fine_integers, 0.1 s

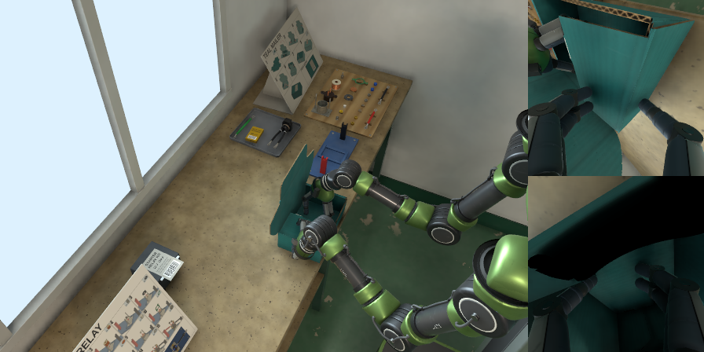R 613 -164 822, 5 34 -94, -96 29 5, 52, tips 0 -35 145, 12 34 147, -12 34 147. L 609 -23 881, 46 -60 -66, -4 73 -69, 64, tips 0 41 146, 12 -41 147, -12 -39 147. Base. Camera 249 864 2243, 32 -58 -75, -88 -48 0
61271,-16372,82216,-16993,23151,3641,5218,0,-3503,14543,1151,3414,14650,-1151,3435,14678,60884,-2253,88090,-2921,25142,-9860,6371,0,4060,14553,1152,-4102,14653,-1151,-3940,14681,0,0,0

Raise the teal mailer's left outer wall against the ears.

61128,-16334,81119,-17035,23278,3902,6688,0,-4632,14647,1151,3905,14748,-1151,3473,14683,61119,-2814,87249,-2479,25850,-7752,4475,0,3517,14551,1152,-3649,14650,-1151,-3662,14683,-5,-4,-2
